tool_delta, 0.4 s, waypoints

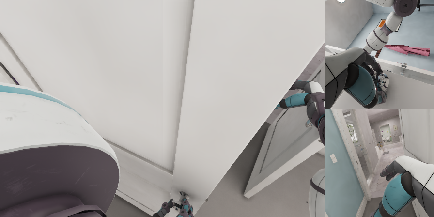R 400 389 420, -36 64 67, 75 -22 62, 119, tips 21 -14 152, 30 130 154, 6 130 155. L 46 607 123, 59 30 75, -69 67 28, 43, tips 20 -33 152, 33 -101 154, 6 -93 154. Camera 1533, 0 74 68, 100 0 0

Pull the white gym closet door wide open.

R501500500 L498504500499499499503t500501500i500499500m500499500
